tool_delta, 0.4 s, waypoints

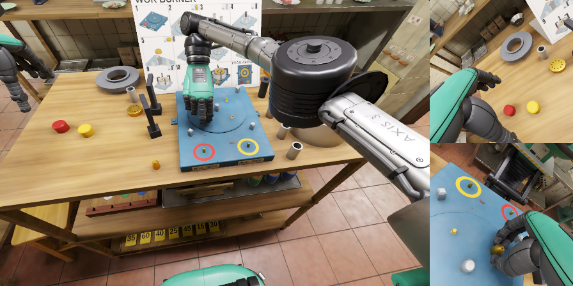R -17 368 400, 0 100 0, 6 0 -100, 15, tips 15 32 125, 24 62 125, 6 62 125, -10 40 66, -22 40 59. L -374 243 337, 0 100 0, 18 0 -98, 96, tips 15 12 123, 21 -106 124, 4 -106 125, -13 -107 122, -28 -104 102. Base. Head -10 42. Camera 423, 2 78 63, 100 -3 0

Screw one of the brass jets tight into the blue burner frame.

R500500501500500566485t500508498i500494499m500497500r500500500l500500500 L500500500
